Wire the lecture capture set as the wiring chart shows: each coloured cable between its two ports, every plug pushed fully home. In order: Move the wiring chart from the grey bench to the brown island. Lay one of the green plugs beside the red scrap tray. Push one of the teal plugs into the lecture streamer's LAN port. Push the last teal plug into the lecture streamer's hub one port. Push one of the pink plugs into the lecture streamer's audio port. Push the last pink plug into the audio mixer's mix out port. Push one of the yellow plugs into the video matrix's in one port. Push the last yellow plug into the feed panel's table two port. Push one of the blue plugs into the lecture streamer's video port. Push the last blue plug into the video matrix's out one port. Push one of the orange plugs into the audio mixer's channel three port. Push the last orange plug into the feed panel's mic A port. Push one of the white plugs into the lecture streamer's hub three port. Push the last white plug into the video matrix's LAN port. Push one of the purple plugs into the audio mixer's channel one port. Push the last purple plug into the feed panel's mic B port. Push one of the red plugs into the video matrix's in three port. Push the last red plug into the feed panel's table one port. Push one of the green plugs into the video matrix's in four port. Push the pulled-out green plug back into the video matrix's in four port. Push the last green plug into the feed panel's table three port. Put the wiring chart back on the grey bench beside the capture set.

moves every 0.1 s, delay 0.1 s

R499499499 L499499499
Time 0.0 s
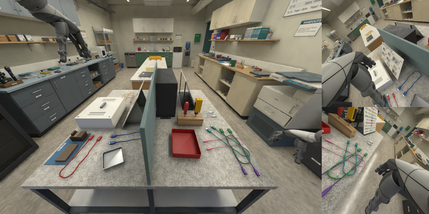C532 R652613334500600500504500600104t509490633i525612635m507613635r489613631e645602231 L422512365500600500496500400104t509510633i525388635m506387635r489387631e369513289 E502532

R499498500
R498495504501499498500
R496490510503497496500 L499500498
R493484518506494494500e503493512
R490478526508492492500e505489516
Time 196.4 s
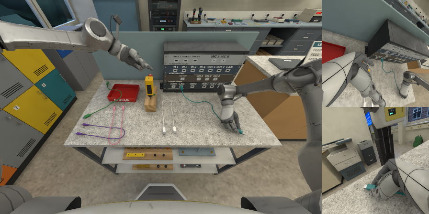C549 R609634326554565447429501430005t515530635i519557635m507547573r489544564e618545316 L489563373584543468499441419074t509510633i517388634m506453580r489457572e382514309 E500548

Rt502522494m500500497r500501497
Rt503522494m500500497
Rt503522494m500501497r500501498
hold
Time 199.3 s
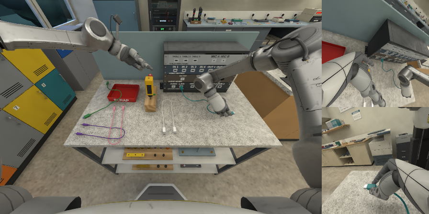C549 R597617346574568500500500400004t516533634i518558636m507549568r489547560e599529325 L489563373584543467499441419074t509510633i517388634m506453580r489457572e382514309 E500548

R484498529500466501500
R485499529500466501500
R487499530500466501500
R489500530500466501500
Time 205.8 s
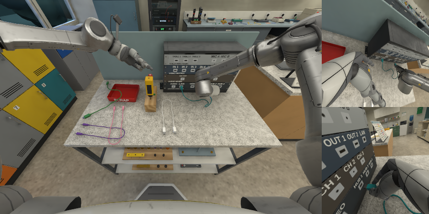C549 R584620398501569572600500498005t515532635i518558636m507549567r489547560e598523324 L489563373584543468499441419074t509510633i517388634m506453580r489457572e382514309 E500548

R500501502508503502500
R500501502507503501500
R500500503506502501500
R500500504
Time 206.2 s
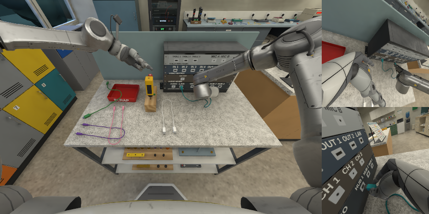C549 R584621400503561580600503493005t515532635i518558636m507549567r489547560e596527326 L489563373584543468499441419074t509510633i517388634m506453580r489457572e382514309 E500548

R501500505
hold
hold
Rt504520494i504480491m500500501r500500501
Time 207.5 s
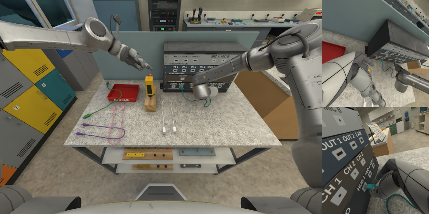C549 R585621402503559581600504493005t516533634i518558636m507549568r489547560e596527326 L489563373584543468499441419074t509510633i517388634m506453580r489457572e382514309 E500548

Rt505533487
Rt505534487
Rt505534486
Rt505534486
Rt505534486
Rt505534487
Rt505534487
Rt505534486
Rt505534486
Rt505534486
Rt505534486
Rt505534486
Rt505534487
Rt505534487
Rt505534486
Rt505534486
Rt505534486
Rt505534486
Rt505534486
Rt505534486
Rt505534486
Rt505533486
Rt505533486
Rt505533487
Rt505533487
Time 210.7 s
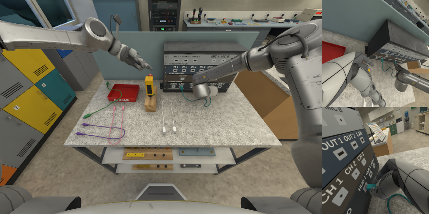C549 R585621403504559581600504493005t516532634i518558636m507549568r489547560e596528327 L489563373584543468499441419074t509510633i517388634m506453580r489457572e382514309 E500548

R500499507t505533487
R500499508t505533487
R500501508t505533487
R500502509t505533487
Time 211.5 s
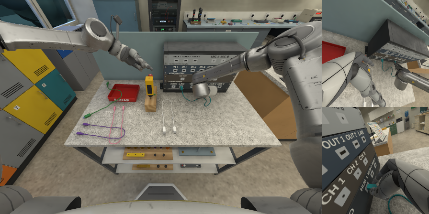C548 R585621405503559580600504493004t516533634i518558636m507549568r489547560e595529328 L489563373584543468499441419074t509510633i517388634m506453580r489457572e382515310 E500548

R501502505t504534487
Rt504534487
R500501505t504534486
Rt504534486
Rt504534486
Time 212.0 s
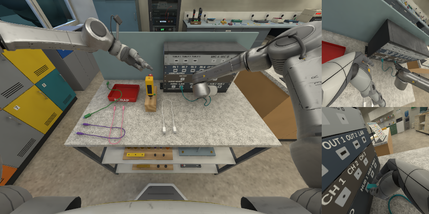C548 R585621406503559580600504493004t516533634i518558636m507549568r489547560e595529328 L489563373584543468499441419074t509510633i517388634m506453580r489457572e382515310 E500548

Rt504534486
Rt504534486
Rt504534486
Rt504534486
Rt504534486
Rt504534486
Rt504534486
Rt504534486
Rt504534486
Rt504534486
Rt504534486
Rt504534486
Rt504534486
Rt504534486
Rt504534486
Rt504534486
Rt504534486
Rt504534486
Rt504534486
Rt504534486
Rt504534486
Rt504534486
Rt504534486
Rt504534486
Rt504534486
Rt504534486
Rt504534486
Rt504534486
Rt504534486
Rt504534486
Rt504534486
Rt504534486
Rt504534486
Rt504534486
Rt504534486
Rt504534486
Rt504534486
Rt504534486
Rt504534486
Rt504534486
Rt504534486
Rt504534486
Rt504534486
Rt504534486
Rt504534486
Rt504534486
Rt504534486
Rt504534486
Rt504534486
Rt504534486
Rt504534486
Rt504533486
Rt504533486
Rt504533487
Rt504533487
Rt504533487
Rt504533487
Rt504533487
Rt504533487i506467482
Rt504533487
Rt504533487
Rt504533487
Rt504533487
Rt504533487
Rt504533487
Rt504533487
Rt504533487
Rt504533487
Rt504533487
Rt504533487
Rt504533487
Rt504533487
Rt504533487
Rt504533487
Rt504533487
Rt504533487
Rt504533487
Rt504533487
Rt504533487
Rt504533487
Rt504533487
R500500504t502518495i503482493 L493497501500499500500t501495501i500508501
R500500502t500501500i500499500 L479492502501498500500t501491501i499511501
R500499501t500499500i499500500 L461492503503492501500t502489501i500513501
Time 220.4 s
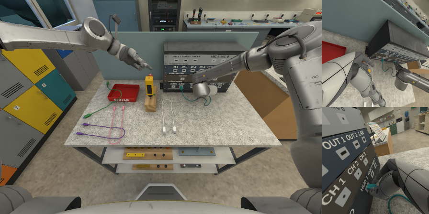C548 R585621405503559580600504493006t515532634i519559636m507549568r489547560e595528327 L485561374585543469500442419065t509505634i517396635m506453580r489457572e380515307 E500548

Ri499501500 L447498501507483504500t502490500i500511500e475485464
R500494492t500500499 L440505498509476506500t502491500i500511500e476476456
R501483478i500501499 L440510494510473507500t502491500i500510500e484471457
R505475468499496500500t499496500i499504499m500500501 L445515493509474508500t502490500i500510500e496467465
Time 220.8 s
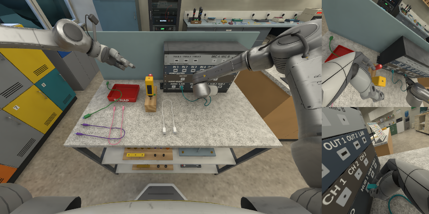C549 R585618401503559581600504493008t515531634i518560636m507549568r489547560e597525325 L462564375586550501529452417045t511493634i516410635m506453580r489457572e370506289 E500548

R509471466497491499500t499494500i498512499m500501504r500498505 L452517492507476509500t502490500i500511500e509461476
R513471467496488499500t499495500m500498507r500497507 L458519492505478509500t502491500i500511500e514465486
R516471469496487499500t500499500m500496506r500497507 L463521490503479510500t502491500i500511500e507482493
R517471469496486499500t500502500m500498505r500499506e541474460 L466525489503479510500t501492500i500505500e495505497
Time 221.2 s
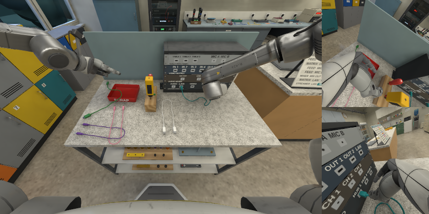C549 R588607388492563578600502509017t514525634i516571635m507547575r489544567e609511314 L442573373576558531558463427027t513481634i517423636m506453580r489457572e371495280 E500548

R518469469496486499500t500503500m500499504e549482450 L468528487503478511500t501492500i499505500e488521502
R522465466495484499500t500503500e562493432 L474537480503475512500t500499500i500502500e496522517
R528460464495482498500m500500502r500500501e569502414 L483545472502471513500t500494499i501511498m500500499r500500499
R533458462496481498500m500501502e564510402 L501549468501469514500t500499500i500502500m500500501
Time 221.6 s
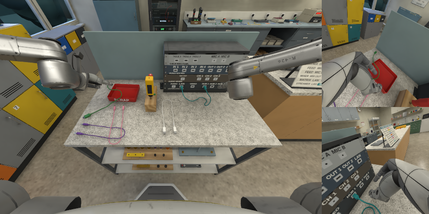C549 R595594376479568571596502527015t515528634i516573635m507546578r489544571e627506296 L431586368556564552581474447019t514475634i516427636m506453580r489457572e368501281 E500548

R535459463496480498500 L516550468500469514500t501496500m500500501
R535459464496479497500 L525550471499471514500t500493499i500504499m500500499
R532459466496480497500 L527548475498473513500t500498500i499498500m500500499r500500501e587543586
R529460467497481497500 L524543480497477511500m501500500e577544564
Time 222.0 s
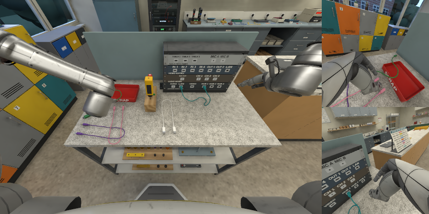C548 R609576359463574556583500555014t515529634i516573635m507547580r489543571e649516244 L435609355513572568599492489010t515469634i517432635m507453579r489457571e396513320 E500548

R527462470497483498500 L518537486497482508500m500500501e556542541
R524467473498488499500 L510530491498489504500e533534523
R518472478499492499500 L504524495499495502500
R510483487 L501514498
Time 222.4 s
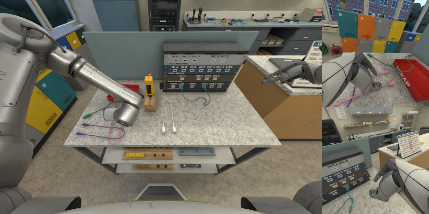C548 R618564348456577547573500568014t515529634i516573635m507547580r489543571e651528227 L439621352496574567600500507014t515471634i516428635m507453580r489457572e411525330 E500548

R503493495
hold
hold
L498502512500498499500
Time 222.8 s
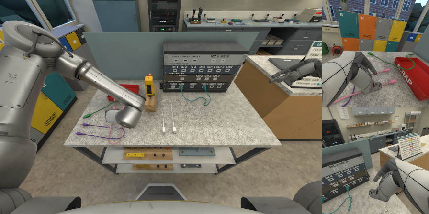C548 R620562346455577546571500570014t515529634i516573635m507547580r489543571e651531222 L440623352495574567600500507014t515471634i516428635m507453580r489457572e413529332 E500548

L497505525500497499500
L497507531500496500500
L497508531500496500500
L498510526500497500500
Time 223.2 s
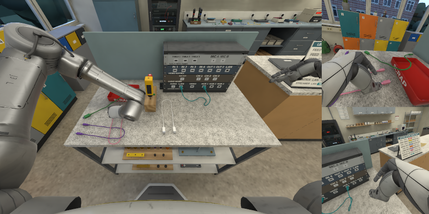C548 R620562346455577546571500570014t515529634i516573635m507547580r489543571e651531222 L439626364491574566599500513014t515471634i516428635m507453580r489457572e413530332 E500548

L498512520500498499500
L498513513
L498512509
L498511505
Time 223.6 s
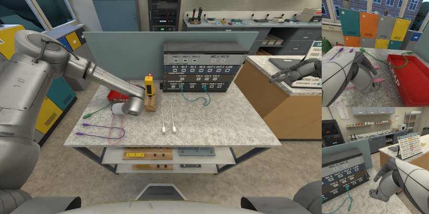C548 R620562346455577546571500570014t515529634i516573635m507547580r489543571e651531222 L439631370490575566599500515014t515471634i516428635m507453580r489457572e414535333 E500548

L499510502
L499506500
hold
hold
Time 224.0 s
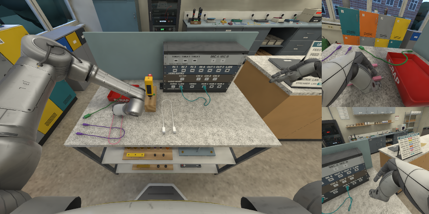C548 R620562346455577546571500570014t515529634i516573635m507547580r489543571e651531222 L439634372491574566599499515013t515470634i516428635m507453580r489457572e414537334 E500548

Lt500498501i500504500
Lt501496500i501505500
Lt501496500i501505500
Lt501495500i501505500
Li500505500
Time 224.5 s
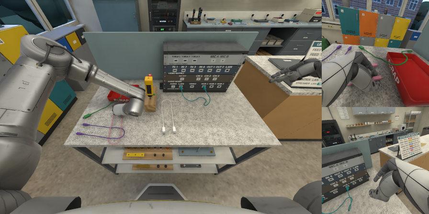C548 R620562346455577546571500570014t515529634i516573635m507547580r489543571e651531223 L439634372491574566599499514009t515468634i517433636m507453580r489457572e414536334 E500548

Lt501495500i500505500
Lt501494500i500505500
Lt501493500i500505500
Lt502492499i501506500
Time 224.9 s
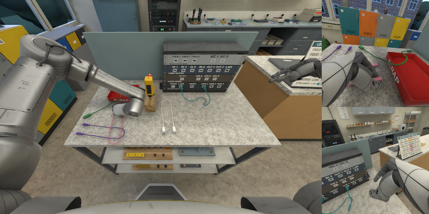C548 R620562347455577546571500570014t515529634i516573635m507547580r489543571e651531223 L439633372492574566599498514006t516467635i517438636m507453580r489457572e414536334 E500548

Lt502490499i501506500
Lt501491498i501504499
Lt502485496i502510496m500500498r500499498
Lt503479493i503515493m500500496r500500497
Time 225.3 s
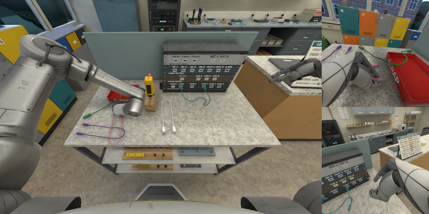C548 R620562347455577546571500570014t515529634i516573635m507547580r489543571e651531223 L439633372492574566599498514002t516466636i518442636m507453580r489457572e414536334 E500548

Lt503477492i503515493r500500497
Lt503474492i502516493m500500497r500500497
Lt503476492i501519492m500500497r500500497
Lt503477493m500500497r500500497
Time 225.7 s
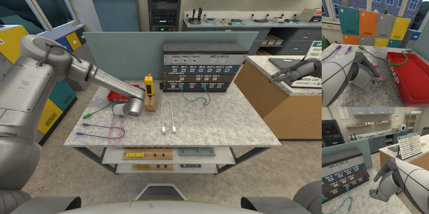C548 R620562346455577546571500570014t515529634i516573635m507547580r489543571e651531223 L439633372492574566599498514000t516464635i519441636m507453576r489456568e414536334 E500548

Lt503478493m500500497r500500497
Lt504477493i498520492m500500497r500499497
hold
L498503499m500500497r500499497
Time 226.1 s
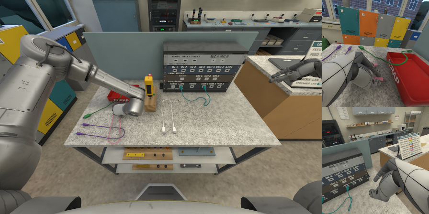C548 R620562346455577546571500570014t515529634i516573635m507547580r489543571e651531223 L439633372491574566599499514000t516464635i518441636m507453572r489456564e414536334 E500548

hold
Li504520492m500499497r500499498
hold
hold
L498487499t506469488i506528487r500499500
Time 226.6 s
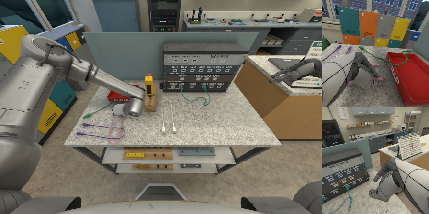C548 R620562346455577546571500570014t515529634i516573635m507547580r489543571e651531223 L439633372491574567599499514001t516464636i517441636m507452568r489454561e414536334 E500548

L498468499t506463484i507534482
L498448501500501501500t506463484r500499499
L499437499500502501500t506466485i507532484
L499430500500502500500t506463483i507534482e487449480
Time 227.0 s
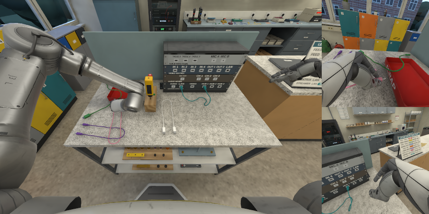C549 R620562346455577546571500570014t515529634i516573635m507547580r489543571e651531222 L439622371491575566599499514000t516463636i518442636m507452568r489454561e412527331 E500548

L498430502500502500500t506463483e487450477
L498430503500502500500t506463484e486454474
L498430503500503500500t506463484e486458472
L498430503t506463484
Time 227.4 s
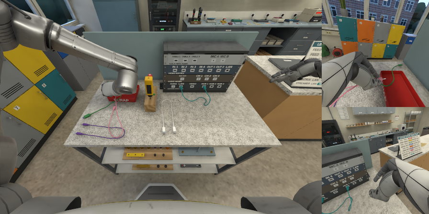C548 R620562346455577546571500570014t515529634i516573635m507547580r489543571e651531222 L439589373494575566600499510000t516463635i518442636m507452568r489453560e403502318 E500548

L498429503501502500500t506463484
L498429504501502500500t506463484
L498430504500503500500t506463484
L498430505500503500500t506463484e494474473
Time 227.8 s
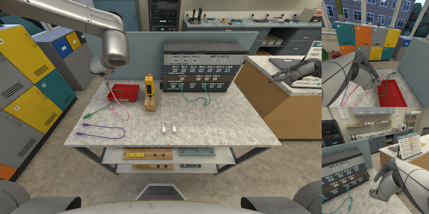C548 R620562346455577546571500570014t515529634i516573635m507547580r489543571e651531222 L439560374496575566600499506000t516463635i518442636m507452568r489453560e397489306 E500548

L498430505t506463484
L498431506501502501500t505466485i506531484
L497431506501503501500t505471488i505527487m500499499
L497432507501503500500t505468486i506530485
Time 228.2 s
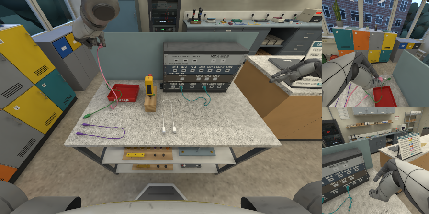C548 R620562346455577546571500570014t515529634i516573635m507547580r489543571e651531222 L438535377498575566600499503000t516463635i518442636m507452568r489453560e396482298 E500548

L497435507501502500500t506465485i507534482e507484487
L498444506501502500500t506464484i507535481e510485490
L498453505t506464484m500500501
L498464504t506464484
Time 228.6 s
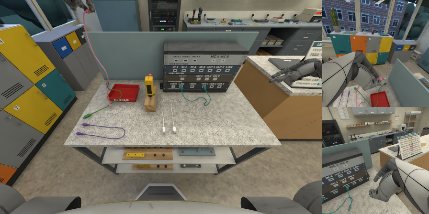C548 R620562346455577546571500570014t515529634i516573635m507547580r489543571e651531222 L438508380501575566600499499000t516463635i517441636m507451567r489453560e398476292 E500548

L498474503t505464484
L498486501t505464484
Lt505471489i506528487m500500499
L499499499t504479493i504520492r500500499
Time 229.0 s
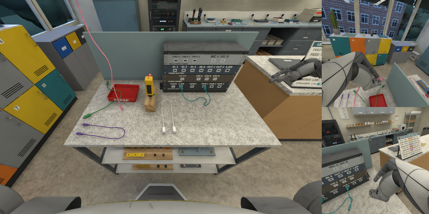C548 R620562346455577546572500570014t515529634i516573635m507547580r489543571e651531222 L438497381501575566600499499000t516463635i517441636m507451568r489453560e400473291 E500548

Lt503481494i503519493
hold
Lr500500501
hold
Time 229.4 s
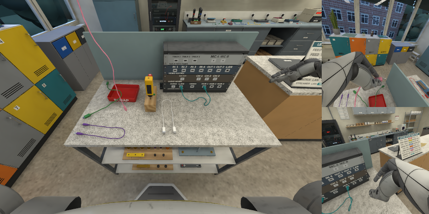C548 R620562346455577546571500570014t515529634i516573635m507547580r489543571e651531222 L438497381501575567600500499001t516463635i517441637m507451567r489453559e401473291 E500548

hold
hold
hold
hold
